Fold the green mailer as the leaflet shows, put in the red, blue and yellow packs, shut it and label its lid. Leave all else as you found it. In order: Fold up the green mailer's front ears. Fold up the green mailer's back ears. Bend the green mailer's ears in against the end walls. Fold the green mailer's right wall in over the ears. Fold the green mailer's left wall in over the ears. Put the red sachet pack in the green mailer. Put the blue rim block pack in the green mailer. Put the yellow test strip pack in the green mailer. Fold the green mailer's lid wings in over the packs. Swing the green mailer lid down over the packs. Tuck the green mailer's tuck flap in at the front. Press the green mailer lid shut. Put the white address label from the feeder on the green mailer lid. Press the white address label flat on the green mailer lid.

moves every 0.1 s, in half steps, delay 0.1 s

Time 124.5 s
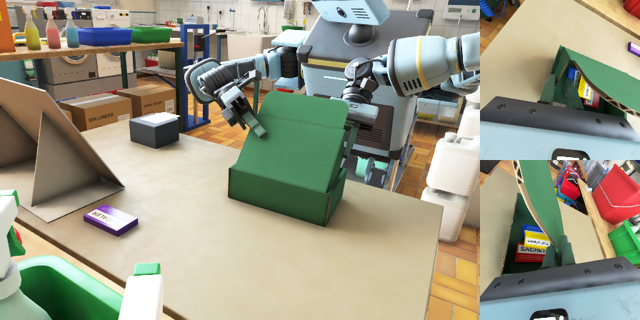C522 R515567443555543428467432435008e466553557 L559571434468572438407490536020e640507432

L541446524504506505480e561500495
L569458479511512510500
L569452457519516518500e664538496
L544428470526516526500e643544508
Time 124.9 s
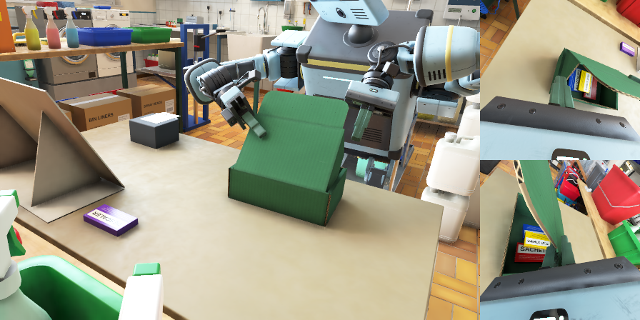C522 R515567443555543428467432435008e466553557 L572559434458573446411480542000e664510431

R501504502496502500500 L495414498529512527500e572518510
R503508507488500503500 L447426528524506525500e492490501
R504512509483500505500 L410452548515502520500e431474493
R505514511481500506500 L393480555506500515500e396470493
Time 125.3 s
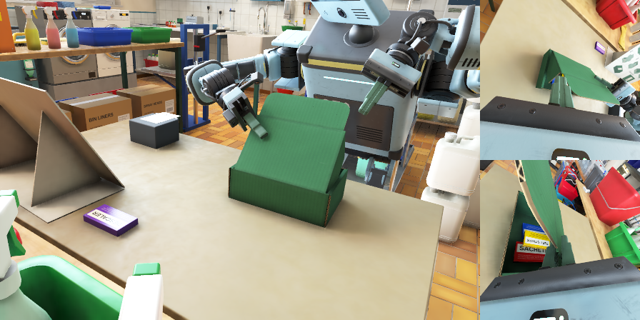C522 R516568444553539425470426440008e465555559 L563543438442572462420457541000e666510431

R505512511483500505500 L391496556501498513500e383478496
R503510507486500504500 L389502557500498511500e379486502
R502506506 L392506558500498511500e381488512
R501504502497500499500 L397510560500498511500e384496520
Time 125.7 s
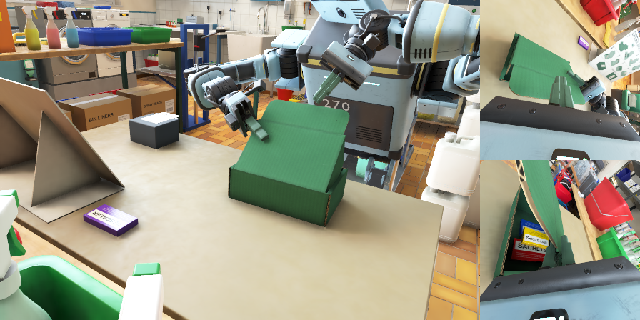C522 R517570446551535421474419447008e465557562 L539543451437568462423451540000e640506433

L423524559500498509500e408504518
L467546556501500506500e442510512
L499558544
L510558528
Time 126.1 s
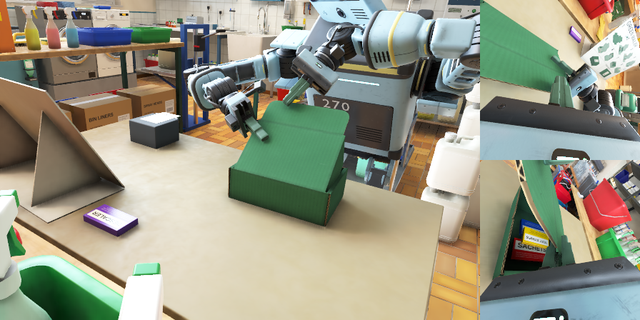C522 R517570446551534421474419448008e465557562 L530550462435565462424447539000e627506436

L505558517
L500560504
L494560492e491532493
L490558478e498534490
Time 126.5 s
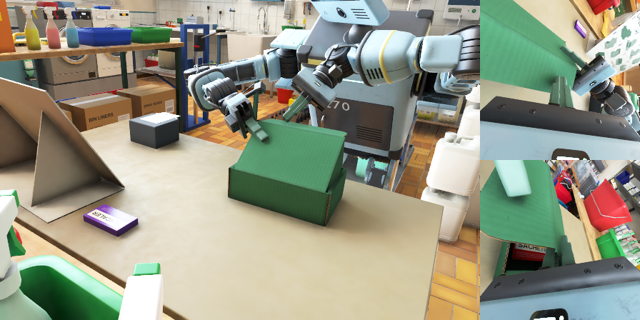C522 R517571446551535421475418448008e465557563 L531563464434565461425447539000e623514434

R502496499498502496500 L485550470e499532492
R503500501495502498500 L481544460500500500500e504530489
R504504505489500500500 L484538468e499526494
R506510508482500503500 L493530483
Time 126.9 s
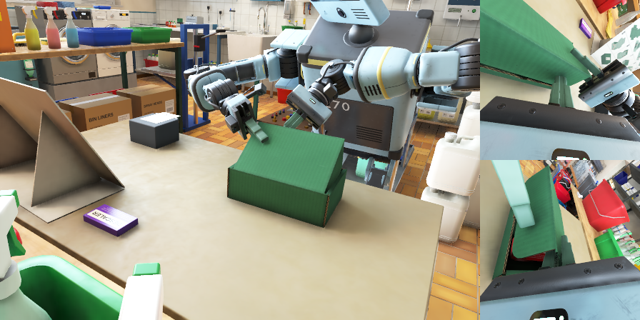C522 R516571446550533420475417450008e465557563 L527571459434565462425447539000e623519433

R510520513474500509500 L501524497
R511526515466500512500 L507526506
R508524514472498510500 L515510520499500498500
R506512508486498504500 L529478537500500496500e499478507
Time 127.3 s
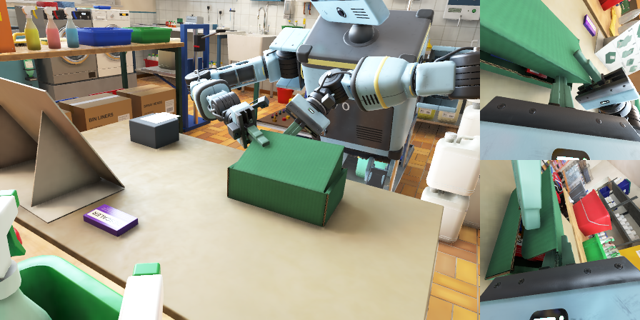C522 R518575448547521414484407468008e466562567 L528577460434565462425447539000e622523433

R504504505 L537446525503502488500e519448505
L540420487506508478500e553430501
L529430442508510473500
L505466406510510474500
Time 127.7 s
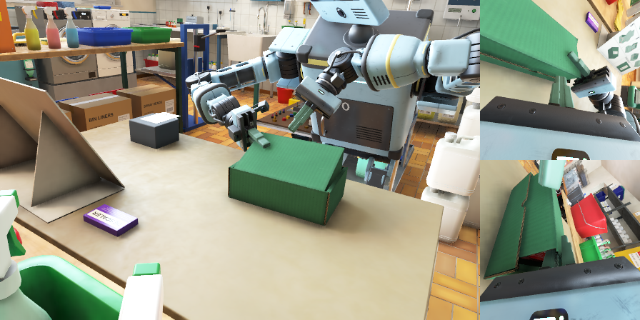C522 R518576449548519414486405471008e467564569 L536563458442575467420456541000e630511433

L486502393512510477500
L482520399511508480500
L488534433507506486500e499522494
L499546477e498522494
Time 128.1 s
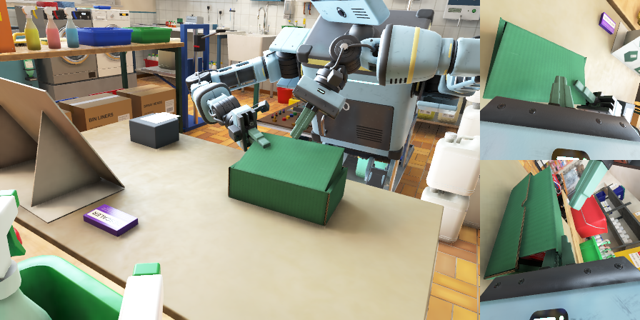C522 R518576449548519414486405471008e467564569 L533565440452584476417465543000e633515431

L505542502e498516496
L504522505500500500500
hold
hold
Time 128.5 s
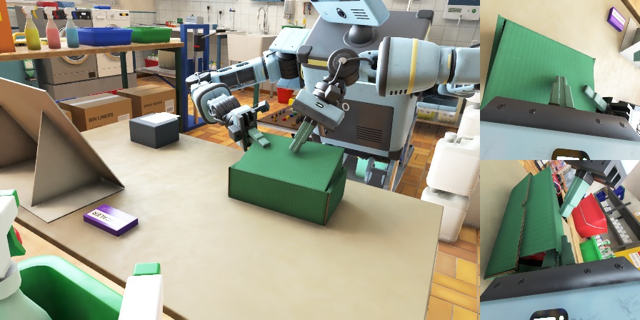C522 R518576449548519414486405471008e466564569 L534571439453585477417465543000e633518430

R497498499501500497522 L500504500
R496496500503500497536 L501506502
R491496508
R487498516
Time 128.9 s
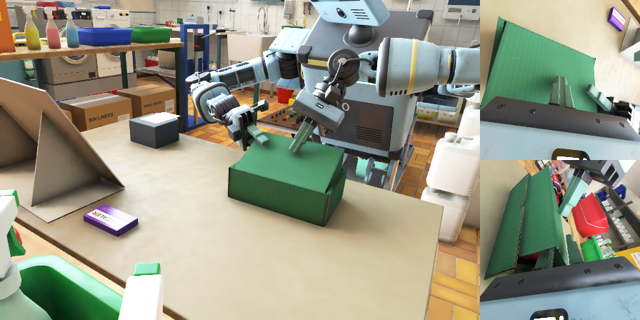C522 R518576449548520415485406469032e466564569 L534572439453585477417465543000e633518430

R486496519e497494523
R484492518
R477486518
R478484520 L500504500
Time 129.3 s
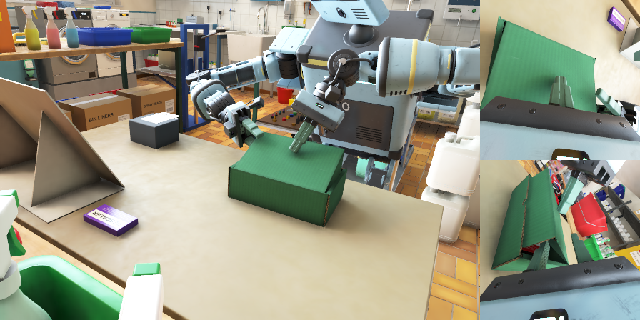C522 R514574454548520415484406470044e466563575 L534572439452585477417465543000e633518430

R475486524
R473488527
R458492534
R449496538 L500506500
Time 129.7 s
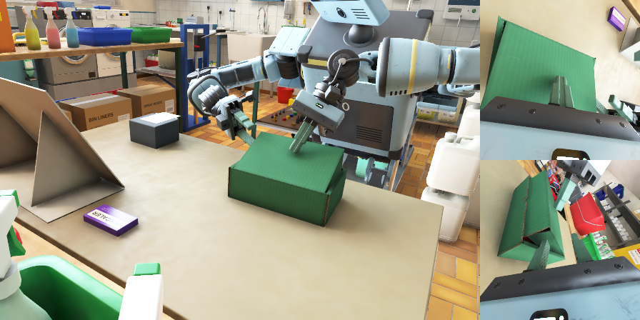C522 R509572459548520415484406469044e466563580 L534572439453585477417465543000e633518430

R465498526e502494534 L502516504
L502528506
R499500498 L502536506
L502538504
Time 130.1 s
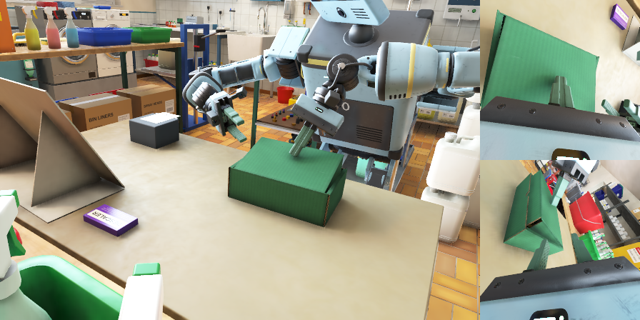C522 R503571464548520415484406469044e467562587 L534576440453585477417465543000e633520429

L501538502
R500500500 L500536500
L500524500
hold
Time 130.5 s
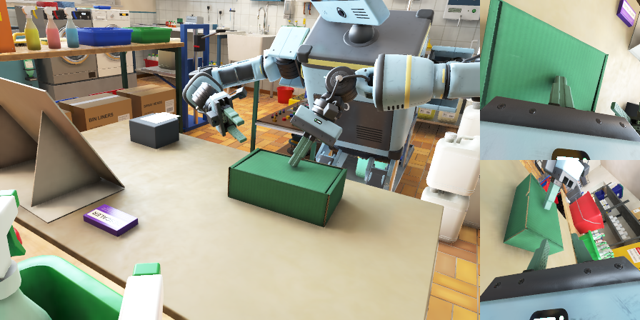C522 R503571464548520415484406470044e467562587 L534581440452585476417465543000e633523429

hold
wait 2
R485498505 L500482500
R468492512500502500500 L506450498e507466506
R451480519499510503500 L534426488499502498500
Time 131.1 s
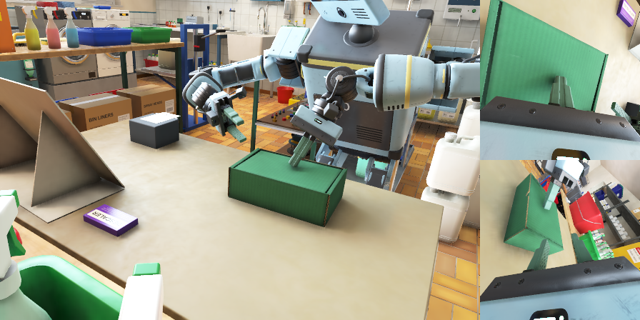C522 R502571464548520415484406469044e467562588 L535580440453585477417465543000e633523429

R443474520498518505492 L567426479
R458480509499518507500 L569452479501502497500
R476486500499516507500 L551480482501502497500
R485490496498516505500 L541494484499502498500
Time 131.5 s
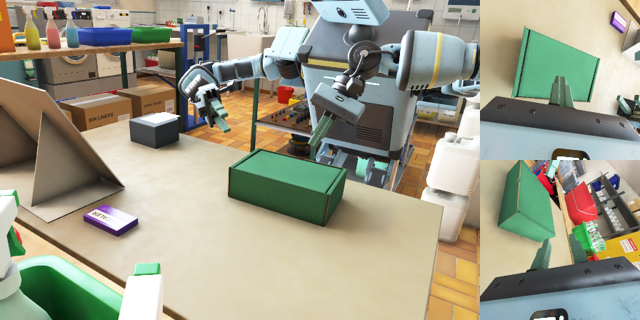C522 R491566468537521409485405472036e466556595 L547566436454586478417467544000e647516428

R486490497498516505500 L542496486499502498500e540494502
R488490498500516504500 L543494488499502498500
R489490500500516504500 L541494489
R493492499498512505500 L536494487499502498500
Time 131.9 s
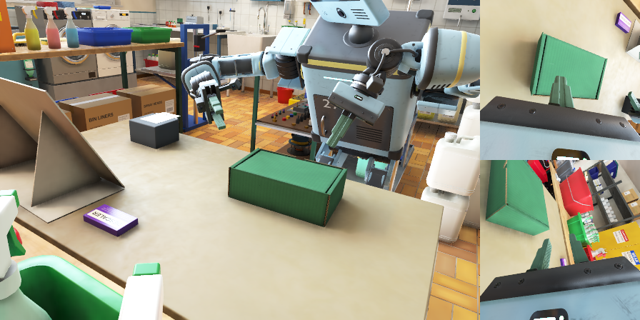C522 R488564468525521405485404475036e466550596 L556565433454586478417468546000e657516428

R495494498497510503500e500494500 L534496488
R496494495499512503500 L533496490
R496494495499512503500 L533496490501500497500
R494494496499512503500 L530496489
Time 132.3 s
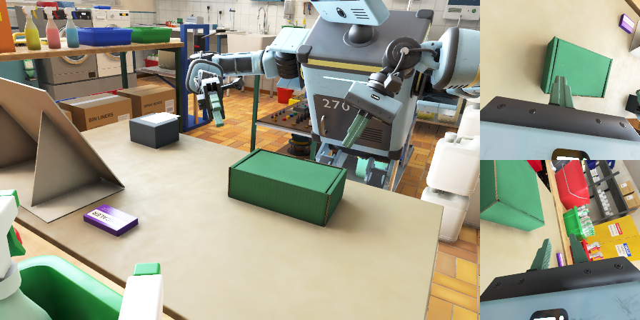C522 R487562467516520403486404478036e466551596 L563564430455586478417469547000e665517429

R492492497500512504500 L530496489499502498500
R495492498500512504500 L533496490
R494492496498518505500 L548494486499502498500
R486486493496528511500 L582488473498504496500e582508523
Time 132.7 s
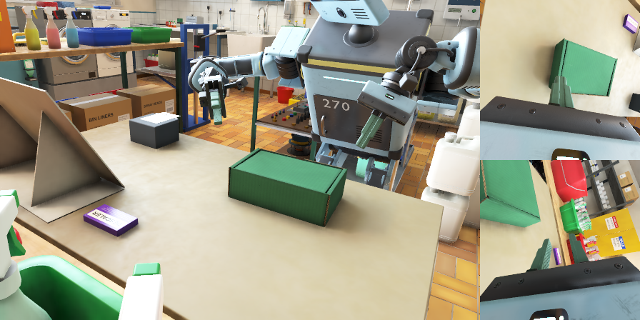C522 R485561466506520402487403479036e466555595 L570563428455587478418470548000e673518430

R483480490496534511500e503538471 L605486465500504496500e601514532
R486478493496532511500e502530469 L598486469501504497500e589518535
R491484495497522508500 L568490477
R495496498499510503500 L530496489499502498500
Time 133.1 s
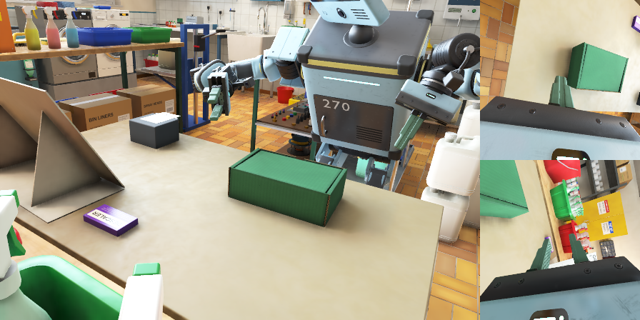C522 R483556465483517403491402485036e467562589 L590560421456587479419471550000e692521437

L506500498
hold
hold
hold
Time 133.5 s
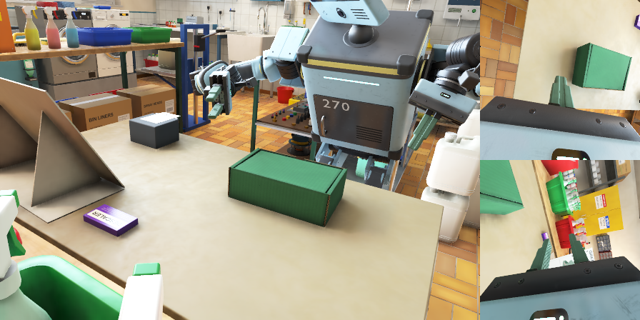C522 R482556465480516403491402485036e467563589 L592560420457588479419472551000e692522437

R500500500
L500500500 B498501493
B494503477
B490505459
B487506446
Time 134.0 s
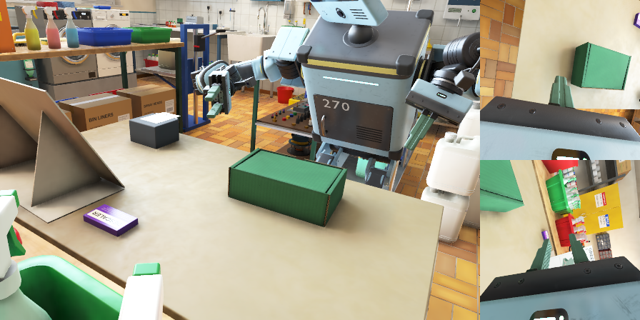C522 R479556471476516404490402486036e471562599 L587560422456588481421472555000e686522433

B485507439
B485507439
B486507445
B490505457
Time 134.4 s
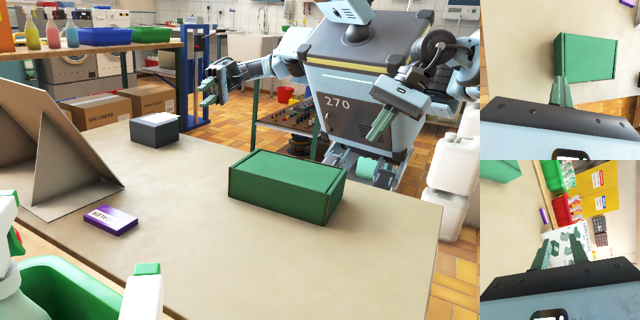C522 R471556500459516410488402488036e486562628 L569560432453588489432472568000e668522425

B494503474
hold
hold
hold
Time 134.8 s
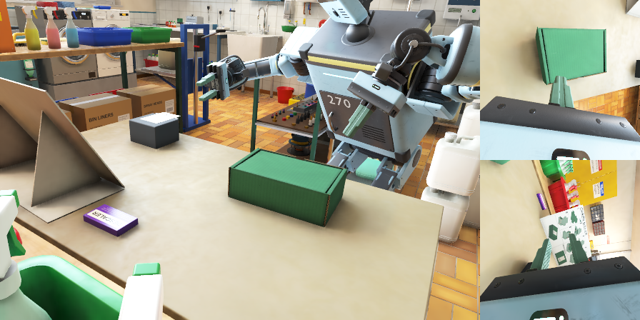C522 R470556511453516413487402489036e491562634 L563560437453588492437472572000e663522424

hold
hold
R488508527499502503500
R474516555497502503500
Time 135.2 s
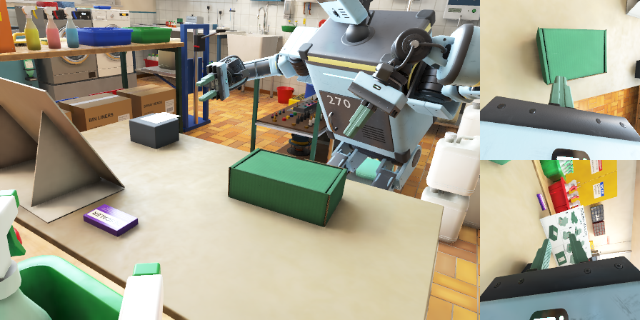C522 R470556511453516413487401489036e492561636 L563560436453588492437472572000e664522424

R467518571495502504500
R464520577495504504500
R465522576498504505500
R470520566498504505500
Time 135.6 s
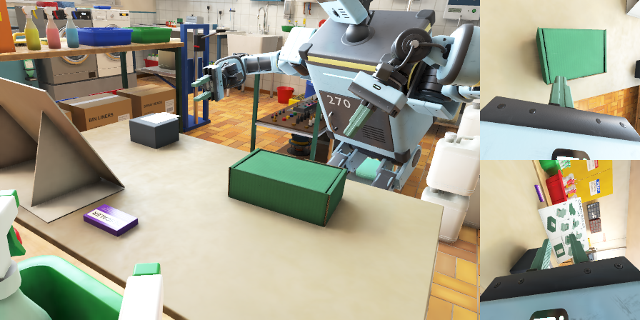C522 R463561527451512414490401492036e500548653 L563560436453588492437472572000e664522424

R474518555
R475516552499502503500e517420519 Le500500500
R474516555497502503500
R467522564495504504500
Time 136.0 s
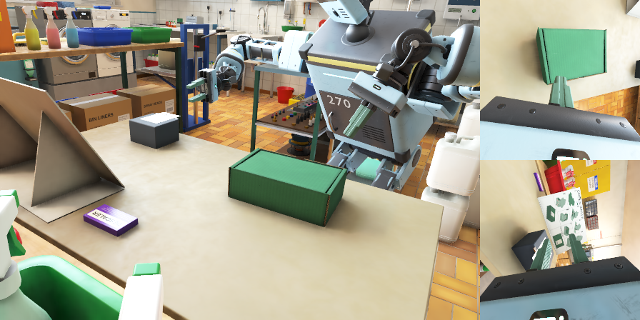C522 R457564540449510414494400492036e504531658 L563560436453588492437472572000e664522424

R461532571495504504500
R464540557
R471552523497502503500
R480550498
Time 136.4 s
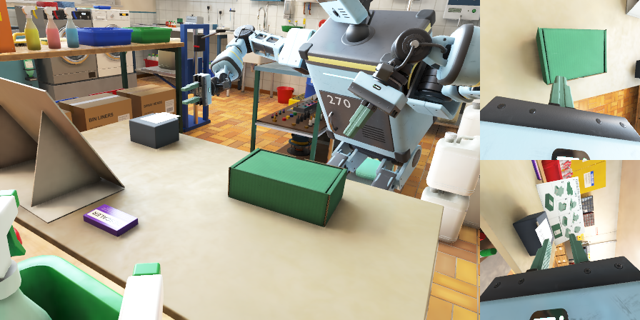C522 R450572553447506415497400495036e506529659 L563560436453588492437472572000e664522424

R489528494500500500500
hold
hold
hold
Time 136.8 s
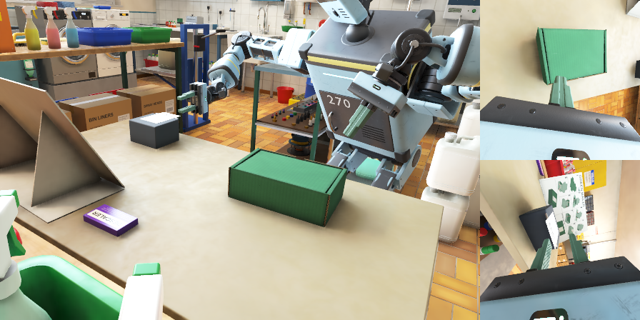C522 R448577553447505415497400495036e505533658 L563560436453588492437472572000e664522424

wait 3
R500498500
R500496500
R500498500
hold
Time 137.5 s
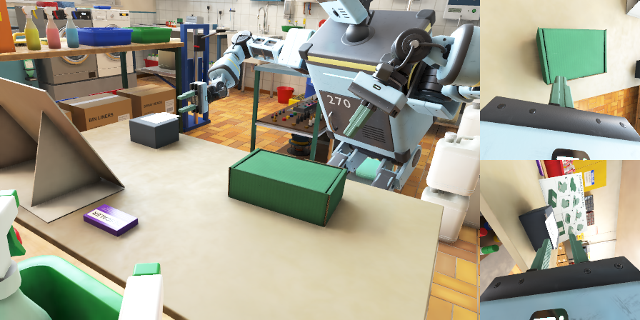C522 R448576552447505415497400495036e505533658 L563560436453588492437472572000e664522424

hold
R495510493
R489520485
R484526474500498500500
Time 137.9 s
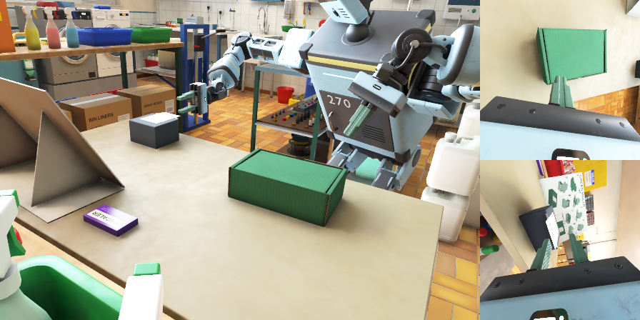C522 R448578552447506415497400495036e504534658 L563560436453588492437472572000e663522424

R480526469
R480518469
R483508470
R486502473
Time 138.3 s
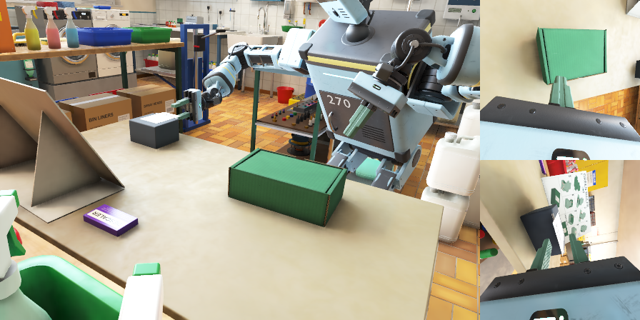C522 R443583544448505415497400495036e501547654 L563560436453588492437472572000e663522424

R489500479500500500484
hold
R498500496
hold
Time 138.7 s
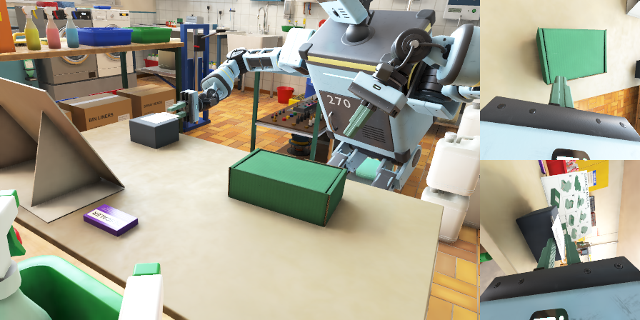C522 R441583542448505415497400495020e500550653 L563560436453588492437472572000e663522424

R500500500500500500480
hold
hold
hold
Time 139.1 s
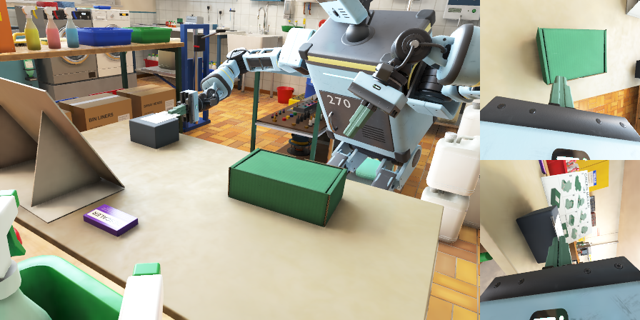C522 R441583541448506415498400495000e500550653 L563560436453588492437472572000e664522424

hold
hold
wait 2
R502500504
R510494518
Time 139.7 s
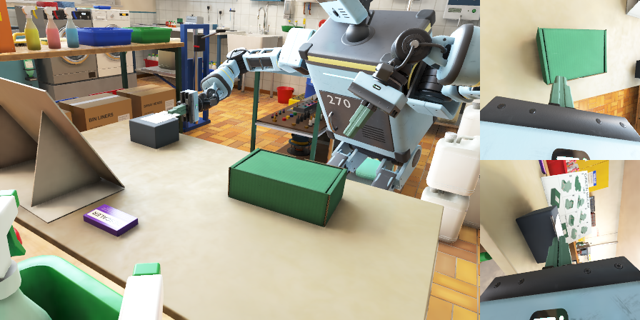C522 R441583541448505415498400495000e500550653 L563560436453588492437472572000e664522424

R519486533
R525470543
R529454546
R542434541
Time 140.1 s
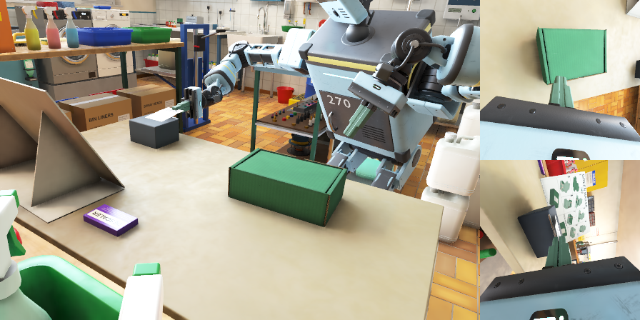C522 R446578549448505415497400495000e504535658 L563560436453588492437472572000e664522424

R556422524
R565442478502498499500
R569474433
R562492416502498499500
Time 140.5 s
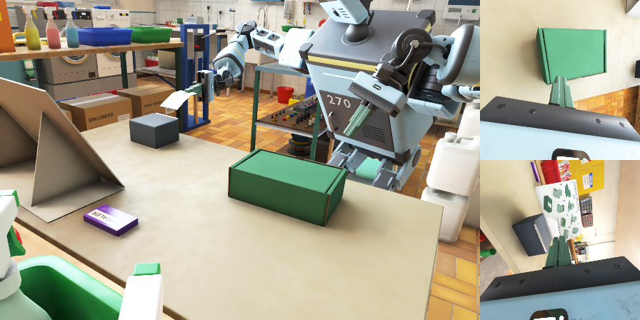C522 R458564549448506415497400495000e506525659 L563560436453588492437472572000e664522424

R554496424502498499500
R552496429
R552494425502498499500e475636458
R555496420e472632436
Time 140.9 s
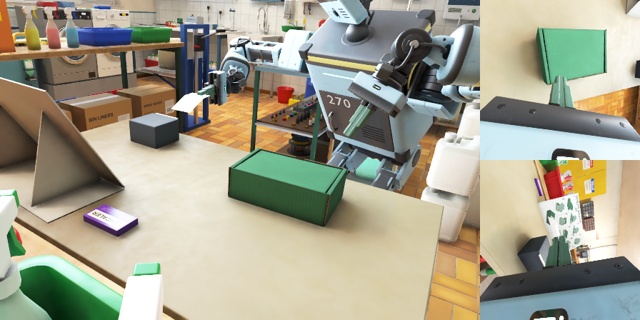C522 R468564533449507414496400494000e502542655 L563560436453588492437472572000e663522424

R562496412503498501500
R568496405503498501500
R572494399504496500500
R575496396
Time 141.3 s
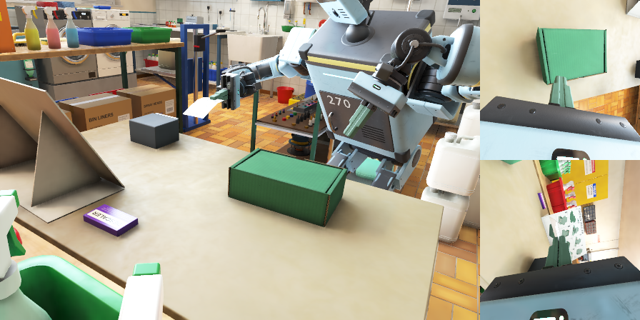C522 R481563514449509414495400493000e495570636 L563560436453588492437472572000e663522424

R573496396502498499500
R573496396501498497500e508550348
R573494396502498499500
R573494396502498499500
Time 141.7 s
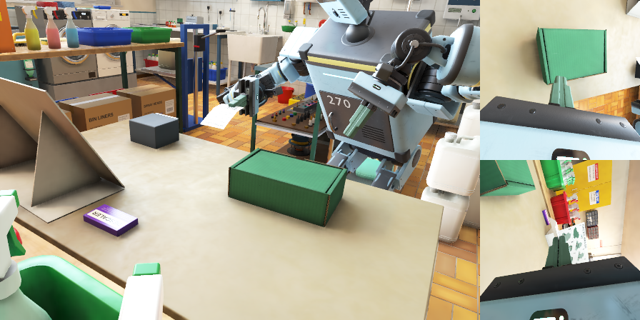C522 R498562488451511413494401490000e495587595 L563560436453588492437472572000e663522424

R573496396 L488498492500496500500
R574498398502498499500 L461498480498484501500
R577506401504498498500e552500388 L430496465495472504500
R578520409e558502403 L405494452493464505500
